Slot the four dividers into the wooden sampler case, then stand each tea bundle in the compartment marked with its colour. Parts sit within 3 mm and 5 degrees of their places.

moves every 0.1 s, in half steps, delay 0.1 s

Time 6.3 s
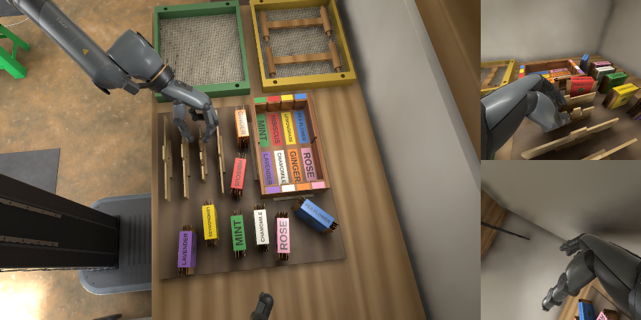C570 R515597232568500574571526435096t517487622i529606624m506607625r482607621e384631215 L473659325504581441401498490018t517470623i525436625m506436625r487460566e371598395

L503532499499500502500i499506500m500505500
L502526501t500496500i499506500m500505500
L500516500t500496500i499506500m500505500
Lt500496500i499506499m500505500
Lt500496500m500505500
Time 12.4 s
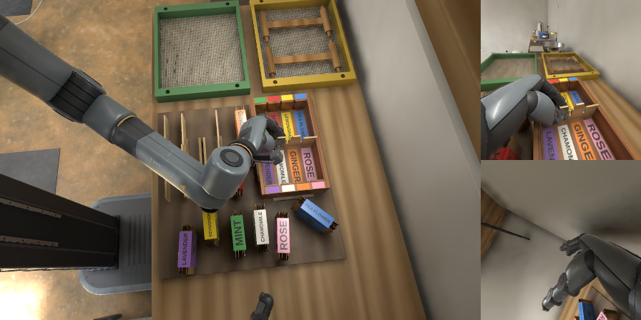C570 R515597232568500574571526435096t517487622i529606624m506607625r482607621e384630215 L521663324562578511515502401000t517462623i524447625m506445624r486457556e416628333

L500502500500500500500
L500500500
hold
Lt501493498i500505498m500502499
Lt500498500i500502500m500501500
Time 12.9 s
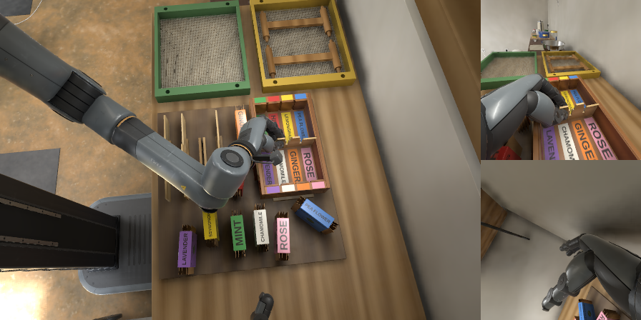C570 R515597232568500574571526435096t517487622i529606624m506607625r482607621e384630215 L521664324562578510515501401000t517462623i524447625m506445624r486457556e415628333

Lt500501500i500499500m500499500
Lt500501500i500499500m500499500
Lt500502500i500498500m500498500
Lt500502500i500498500m500497500
Lt500506500i501493500m500494500r500501502
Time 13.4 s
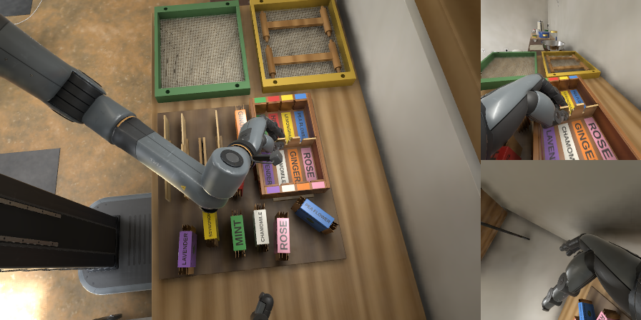C570 R515597232568500574571526435096t517487622i529606624m506607625r482607621e384630215 L521664324562578510515501401004t517465623i524444625m506443624r486457556e415628333

Li501492500m500494500r500501505
Lm500495500r500501505
Lr500501505
L500496500r500501505
L500476500r500501505e504498506
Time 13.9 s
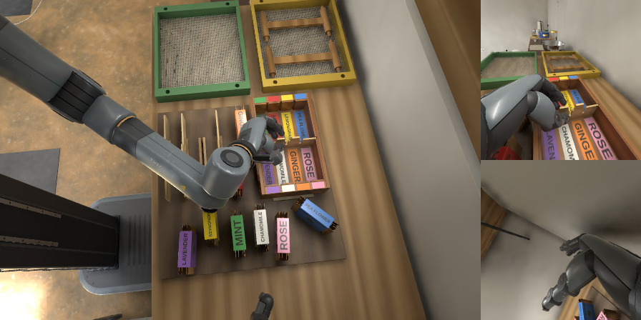C570 R515597232568500574571526435096t517487622i529606624m506607625r482607621e384630215 L521664324562578510515501401017t516470623i525436625m506436624r487459562e415628333

L496454500500502500500e499500513
L475444503500520500500
L450446506501538503500e438518568
L432462507503552503500e417512592
L424484506503560503500e401500600
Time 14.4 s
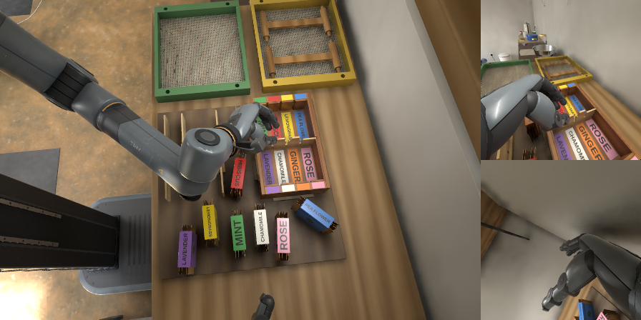C570 R516597232568500574571526435096t517487622i529606624m506607625r482607621e384630215 L514651324562579498496501400017t516470623i525436625m506436624r487459566e409630341

L424496506501564503500e396486602
L427498505501564503500e404470603
L428498503501562503500e412452605
L428500503501562503500e424434603
L429500504501562503500e435418601
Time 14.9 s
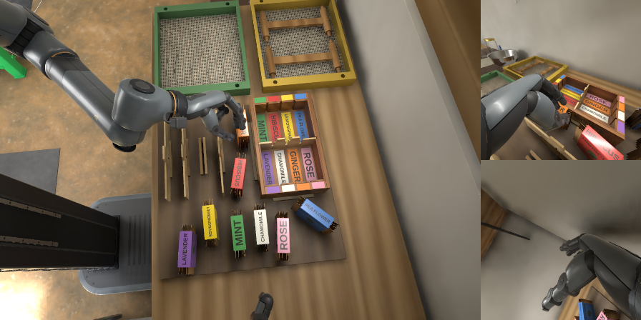C570 R515597232568500574571526435096t517487622i529606624m506607625r482607621e384630215 L493651325548581465440502420018t516470623i525436625m506436624r487459566e383624369

L430500502501562503500e449404600
L430498502501562503500
L431500500500560504500e487378590
L435506502500556504500e507380574
L445514503500548504500
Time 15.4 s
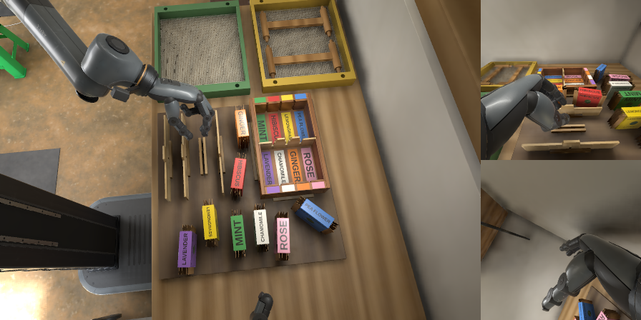C570 R515597232568500574571526435096t517487622i529606623m506607625r482607621e384630215 L472650324518582446405500468018t516470623i525436625m506436624r487459566e371597396

L460530503501532503500
L475542503500518500500
L488540502
L497530501
L502516501
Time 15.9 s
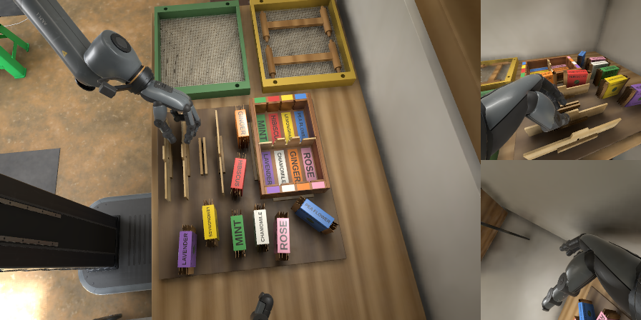C570 R515597232568500574571526435096t517487622i529606624m506607625r482607621e384630215 L463659325505582444401499489018t516470623i525436625m506436624r487459566e371586401

L502506501
hold
hold
L498516499502500501500t500498500i500504499m500502500
L496530498t500496500i499507499m500504500
L498532499501502503500t500496500m500504500
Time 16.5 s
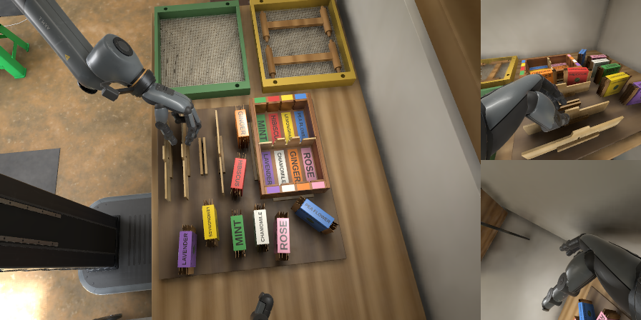C570 R515597232568500574571526435096t517487622i529606624m506607625r482607621e384630215 L463662325505583444401498489017t517470623i525437625m506436624r487459566e371589400

L500528500t500496500i500504500m500504500
L500516500500500500500t500496500i500504500m500505500
Lt500496500i500504500
Lt500496500i500504500m500505500
Lt500496500i500499500m500505500
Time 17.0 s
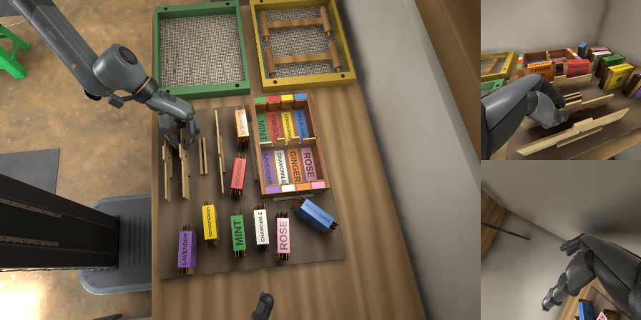C570 R516597232568500574571526435096t517487622i529606624m506607625r482607621e384630215 L463668325504583445401497489003t517464623i524445625m506443625r487459566e371592398

Lt500499499i500501499m500501499
L501496498t501495498i500504499m500502498r500500499
L500476500t501491497i500506498m500504497r500500497
L502448501t501490497
L514420503m500504498r500500497
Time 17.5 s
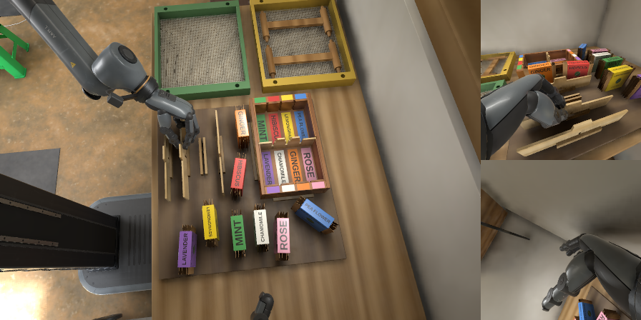C570 R515597232568500574571526435096t517487622i529606624m506607625r482607621e384630215 L463664325504583444401497489000t516462623i524446624m506445624r487459565e371588400

L533406503r500500497e544430535
L569422506499500497500i500506498e567450527
L601448511498500495500r500500497e580480515
L620474514498498495500
L626490514498498495500r500499497
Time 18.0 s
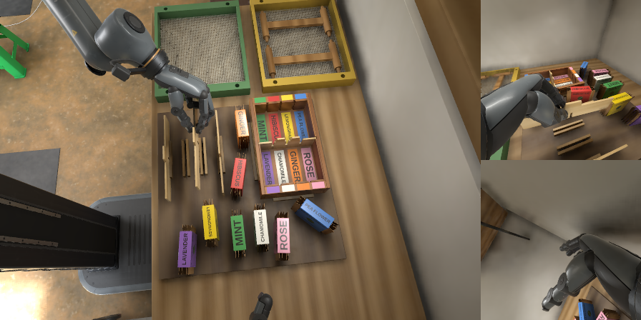C570 R515597232568500574571526435096t517487622i529606624m506607625r482607621e384630215 L477645326506582444401499489000t516462623i524446624m506445624r487459561e385578406

L624498514
L616502512498500495500
L602504509r500499498
L583510508499498497500
L558520506
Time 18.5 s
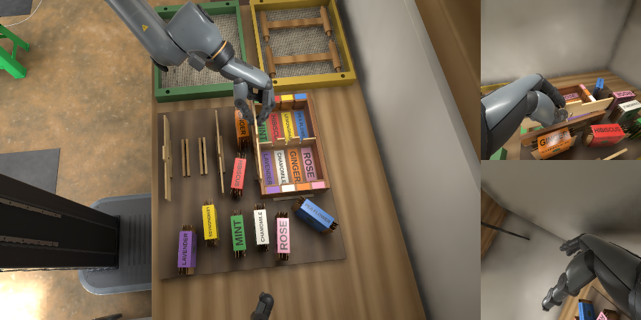C570 R516597232568500573571526434096t517487622i529606624m506607625r482607621e384630215 L512645330509581442401503489000t516462623i524446624m506445624r487458557e411584401

L533528505501498498500
L514522503
L502514501
L498508499
L500502500
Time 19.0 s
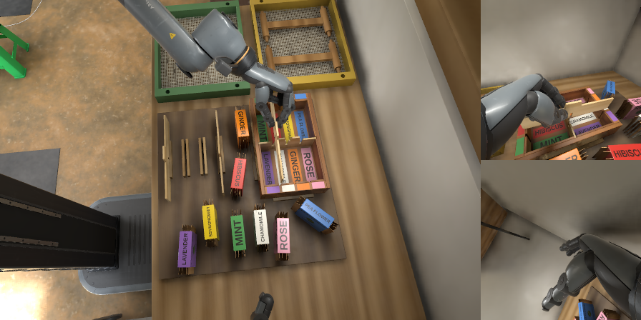C570 R515597232568500574571526435096t517487622i529606624m506607625r482607621e384630215 L519650331510581442401503488000t516462623i524446624m506445624r486458556e414588399

hold
hold
L499510502500498506500
L499518502499496513500
L500516500
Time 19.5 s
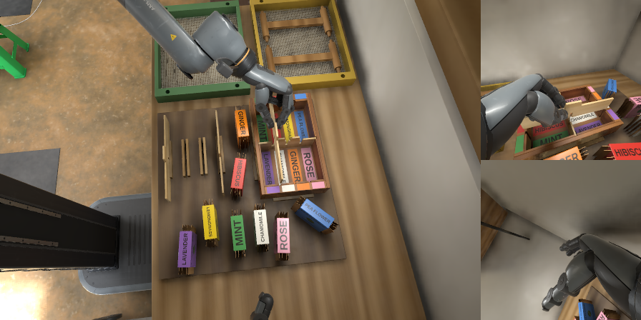C570 R515597232568500574571526435096t517487622i529606624m506607625r482607621e384630215 L519652331508581442401500486000t516462623i524446624m506445624r486458556e415588398

L500510500
L502506501
L504502502
L497502501
L494504500
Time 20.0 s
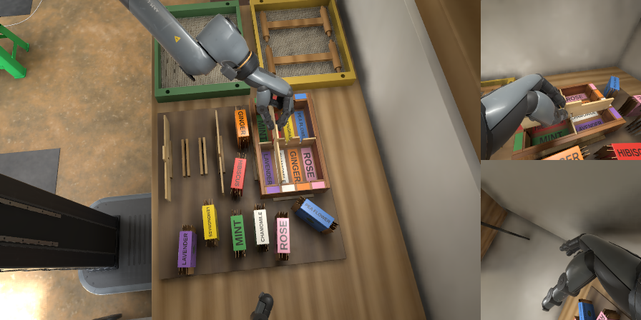C570 R515597232568500574571526435096t517487622i529606624m506607625r482607621e384630215 L519654331507581442401498486000t516462623i524446624m506445624r486458556e416588398

L496506500497500501500
L503506499496500500500
L506504500
L504502500
L498502499
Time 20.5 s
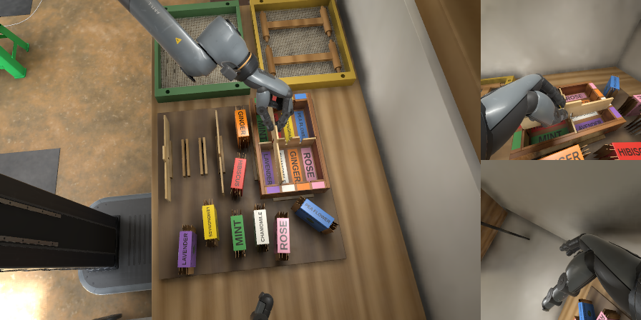C570 R515597232568500574571526435096t517487622i529606624m506607625r482607621e384630215 L519655331507580440401498486000t516462623i524446625m506445624r486458556e416589398

L492502499
L496504500498500499500
L501506503
hold
hold
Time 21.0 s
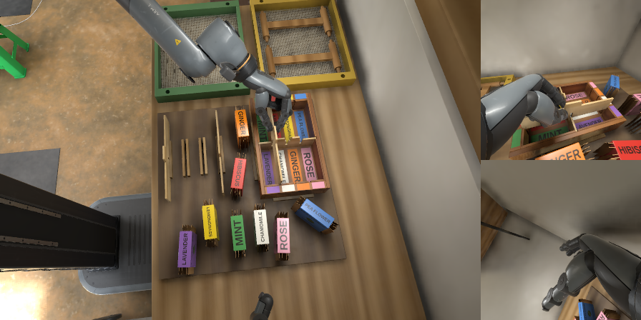C570 R515597232568500574571526435096t517487622i529606624m506607625r482607621e384630215 L519656331507579440401498486000t516462623i524446625m506445624r486458556e416590397

L500500500
hold
L500502500
L500514500498500499500
L500528500
L500536500
L500534500
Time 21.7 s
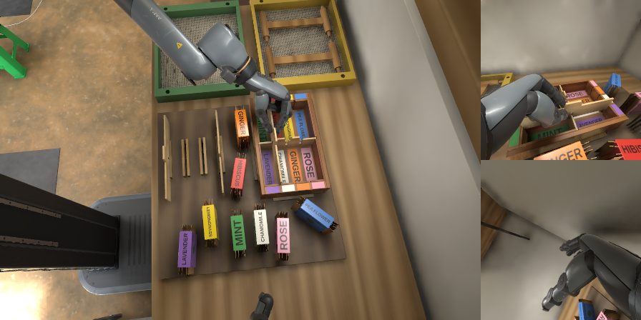C570 R515597232568500574571526435096t517487622i529606624m506607625r482607621e384630215 L519660331507579439401498486000t516462623i524446625m506445624r486458556e416592396

L498526499
L500518500499498497500
L500508500t502491497m500503499
L499502502500500500500
hold
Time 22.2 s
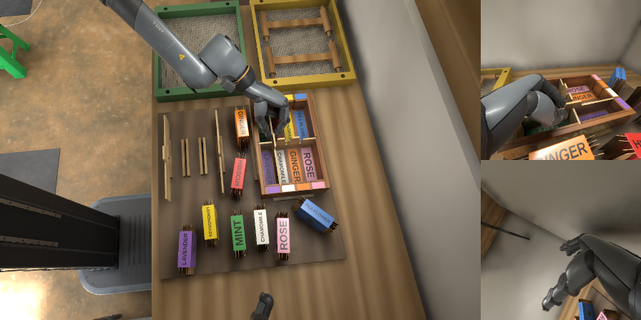C570 R515597232568500574571526435096t517487622i529606624m506607625r482607621e384630215 L519666331508578439401499485000t516462623i524446625m506445624r486458556e415596394

hold
Lt501493498i500505498m500502499
Lt500498500i500502500m500501500
Lt500501500i500499500m500499500
Lt500501500i500499500m500498500
Lt500502500i500498500m500498500
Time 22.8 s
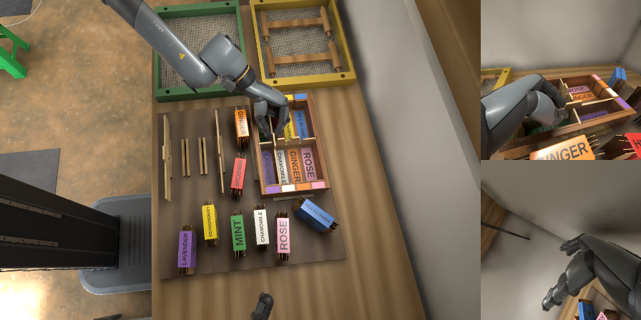C570 R515597232568500574571526435096t517487622i529606624m506607625r482607621e384630215 L519666331508579439401499486001t517463624i524445625m506444624r486458556e415596394

Lt500502500i500497500m500497500
Lt500506500i501493500m500494500r500501502
Li501493500m500494500r500501505
Lr500501505
Lt500502500r500501506
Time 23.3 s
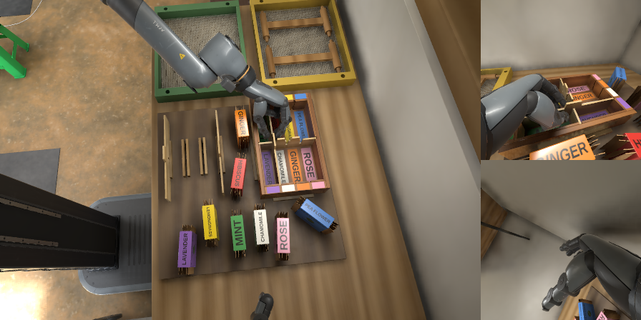C570 R515597232568500574571526435096t517487622i529606624m506607625r482607621e384630215 L519666331508579439401498486013t517468623i525439625m506438624r487459559e415596394

L500496500i500499500r500501506
L500478500r500501506e503482510
L498454499e501468518
L484430498r500500501
L463418496502502501500t500501500
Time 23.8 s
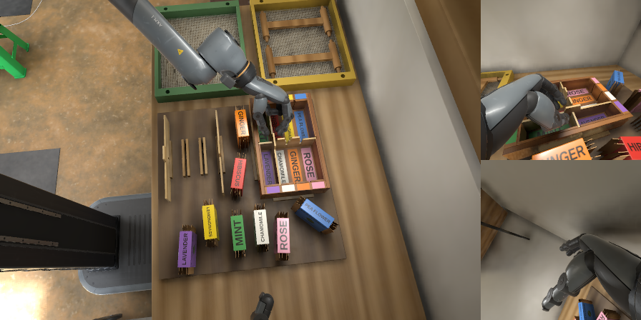C570 R516597232568500574571526435096t517487622i529606624m506607625r482607621e384630215 L519661331508579439401499485017t516470623i525436625m506436624r487460567e415592396

L428440492
L395472488502502501500
L380490486504502502500
L379496485e413478517
L379500483502504501500e413474512
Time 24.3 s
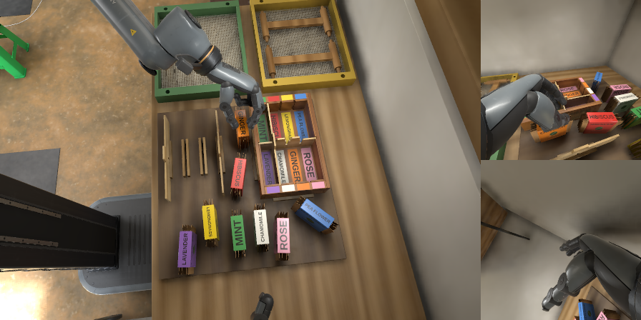C570 R515597232568500574571526435096t517487622i529606624m506607625r482607621e384630215 L497648329507580441401498486018t516471623i525436625m506436624r487460567e398585404

L378502483502504501500
L381502484501504503500
L382504487503502503500
L397514488502502501500
L416526490502502501500
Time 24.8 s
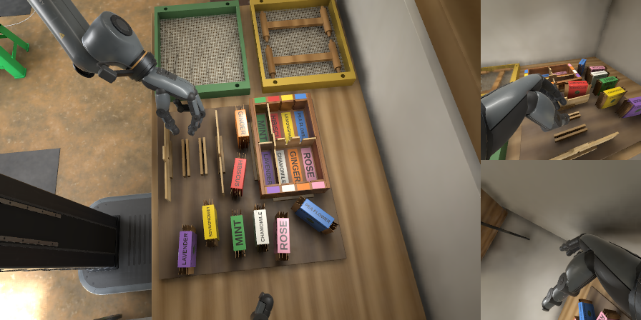C570 R515597232568500574571526435096t517487622i529606624m506607625r482607621e384630215 L461648325505582444401498488018t516471623i525436625m506436624r487460567e368578403

L451542493
L482552497e481532484
L497544501e496528490
L501530503e499518493
L500516500e500510496
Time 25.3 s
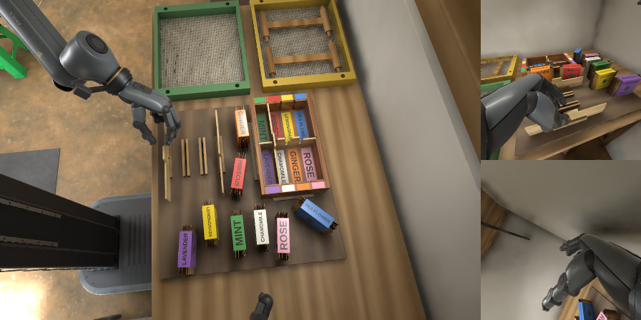C570 R515597232568500574571526435096t517487622i529606624m506607625r482607621e384630215 L452659323504583444401497489018t516471623i525436625m506436624r487460567e361583399

Le502502501
hold
hold
L501516503t500497500i500504500m500502500
L501532503t500495500i499506500m500505500
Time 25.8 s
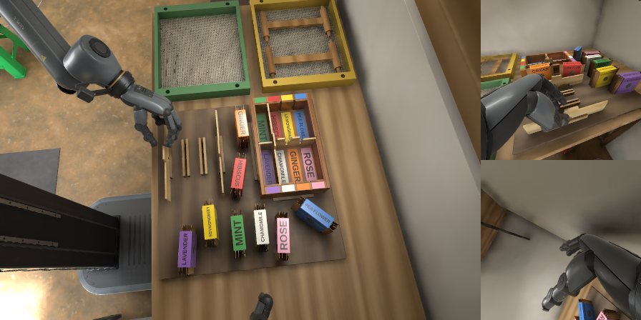C570 R515597232568500574571526435096t517487622i529606624m506607625r482607621e384630215 L452661323504583444401497489018t516471623i525436625m506436624r487460567e362584398

L500532500501500498500
L498526499t500496500i499506500m500505500
L498516499t500496500i499506500m500505500
Lt500496500i499506499m500505500
Lt500496500m500505500
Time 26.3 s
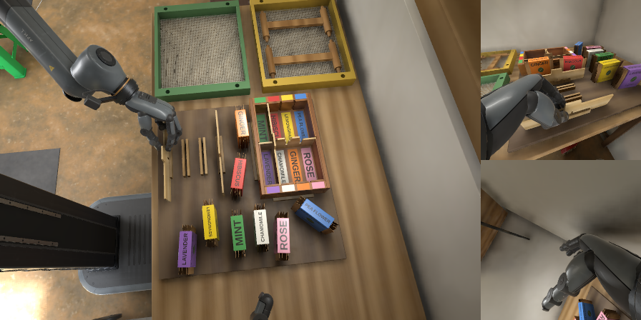C570 R515597232568500574571526435096t517487622i529606624m506607625r482607621e384630215 L451668323504583444401498489005t516465623i524444625m506443625r487460567e360590395

Lt501500500m500501500
Lt501496499i500504499m500501499r500500499
L500498500t501491497i500505499m500503498r500500497
L500478500t501489496i499506498m500505497
L500454500r500500497
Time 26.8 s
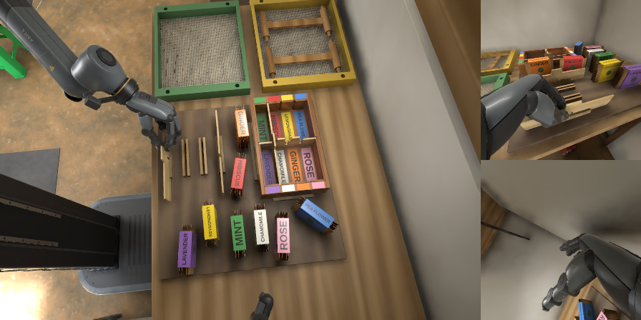C570 R515597232568500574571526435096t517487622i529606624m506607625r482607621e384630215 L452667324504583444401498489001t517463623i524447625m506445625r487460565e360590395

L508428501t501490497i499507497m500505498r500500497
L525412502r500500497
L557420504497500501500r500500497
L588442508r500500497
L609466512497498501500e597492522
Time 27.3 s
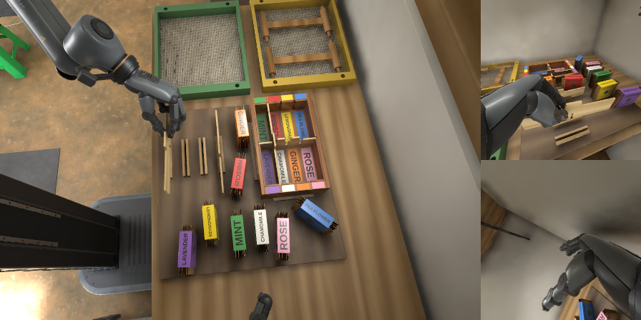C570 R515597232568500574571526435096t517487622i529606624m506607625r482607621e384630215 L464646325504582443401498489000t516462623i524447625m506446624r487460560e374576405

L617488515496498498500r500499497e595510511
L619496516496498498500e588522501
L618496513e587526494
L618498511498496499500r500499499e587524488
L618500511497496497500e587518483
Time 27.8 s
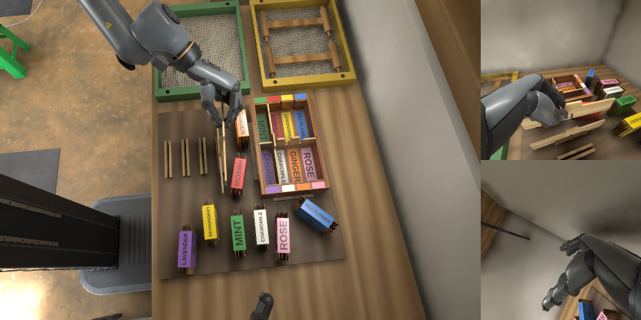C570 R515597232568500574571526434096t517487622i529606624m506607625r482607621e384631215 L493644328505581441401497488000t516462623i524447625m506446624r487459557e394580405

L614500512e581512481
L605500512498498499500
L591504511
L574510509
L552518506501498498500
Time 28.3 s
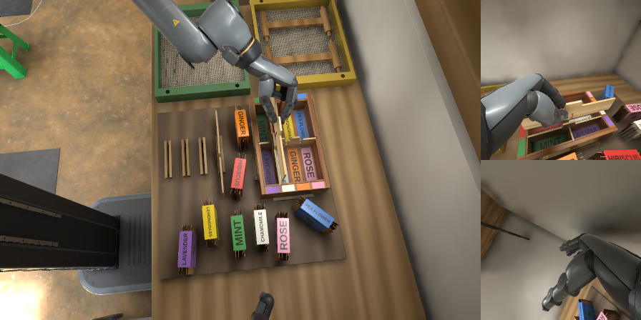C570 R516597232568500573571526434096t517487622i529606624m506607625r482607621e384630215 L522645331506579439401497486000t516462623i524447625m506446624r487458557e417582400

L529524503
L510522502
L501514503
hold
hold
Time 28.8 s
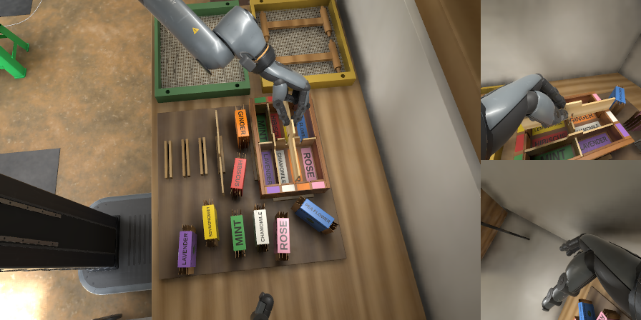C570 R515597232568500574571526435096t517487622i529606624m506607625r482607621e384630215 L528650332507579439401498485000t516462623i524447625m506446624r487458557e423585396

hold
L501500498
L500502500
L499510502500498496500
L497518503499496493500
L497518503
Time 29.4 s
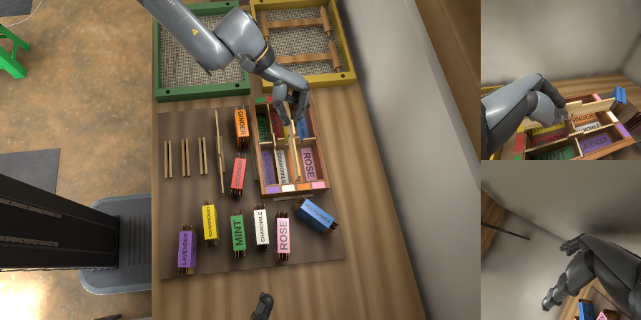C570 R516597232568500574571526435096t517487622i529606624m506607625r482607621e384630215 L528651332509579439401499485000t516462623i524447625m506446624r487458557e422587396

L499510502
L503506499
L504504500
L498502499
L492502499
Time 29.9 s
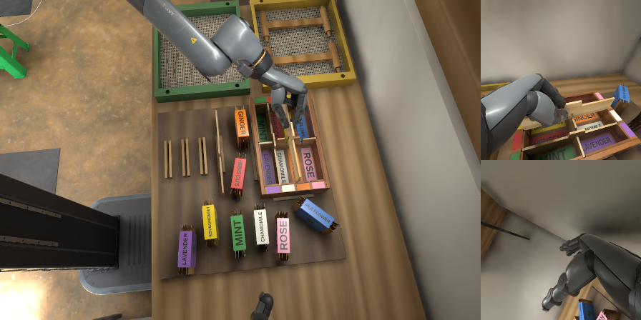C570 R516597232568500574571526435096t517487622i529606624m506607625r482607621e384630215 L528654332511579439401501484000t516462623i524447625m506446624r487458557e421590395

L496504500503500499500
L502504501504500500500
L506502500
L506500500
L498502499
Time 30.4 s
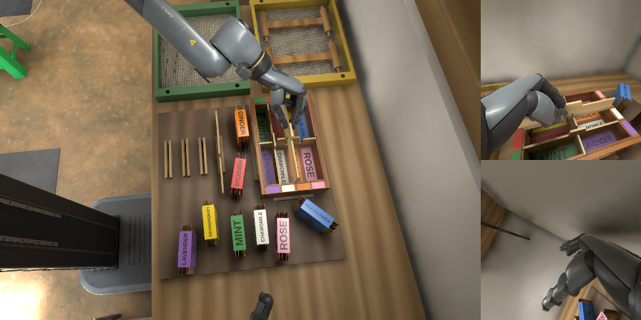C570 R515597232568500574571526435096t517487622i529606624m506607625r482607621e384630215 L528655332511580441401501484000t516462623i524447625m506446624r487458557e420591394

L492502499
L496504498502500501500
L503504499
hold
hold
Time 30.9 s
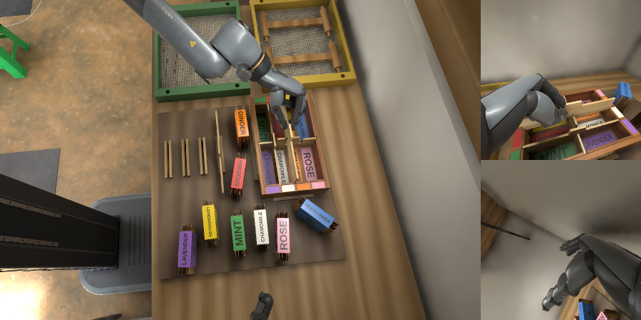C570 R515597232568500574571526435096t517487622i529606624m506607625r482607621e384630215 L527656332510580441401501484000t516462623i524447625m506446624r487458557e420592394

hold
hold
L500514500
L500530500501500498500
L501538498
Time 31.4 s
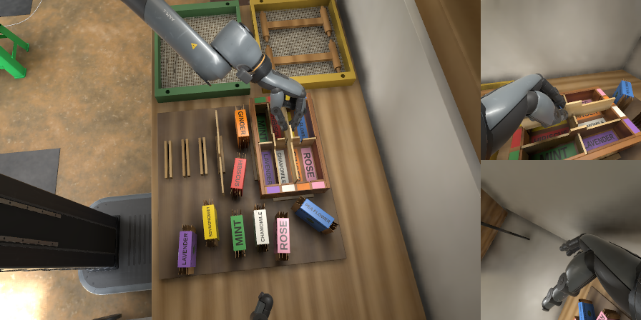C570 R515597232568500574571526435096t517487622i529606624m506607625r482607621e384630215 L527658332511580441401501484000t516462623i524447625m506446624r487458557e421592394

L500536500
L500526500
L500518500
L500510500502500501500
hold
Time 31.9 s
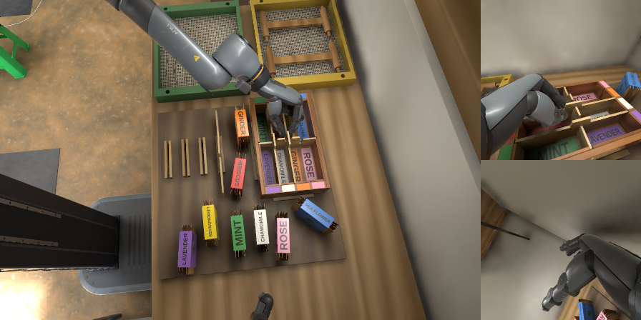C570 R515597232568500574571526435096t517487622i529606624m506607625r482607621e384630215 L527666332511581442401502484000t516463623i524447625m506446624r487458557e420597391

hold
hold
hold
hold
hold
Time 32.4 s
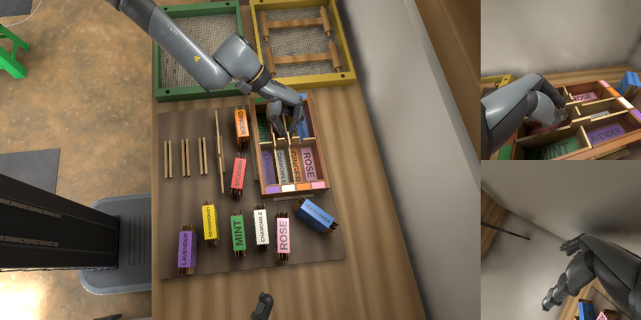C570 R515597232568500574571526435096t517487622i529606624m506607625r482607621e384630215 L527666332511581442401502484000t516463623i524447625m506446624r487458557e421597390

Lt500493498i500504499m500503499r500499500
Lt500498500i500501500m500501500r500499500
Lt500501500i500499500m500499500r500501500
Lt500501500m500499500r500501500
Lt500502500i500498500m500498500
Lt500502500i500497500m500497500
Lt500506500i501492500m500493500r500500502
Lt500504500r500501505
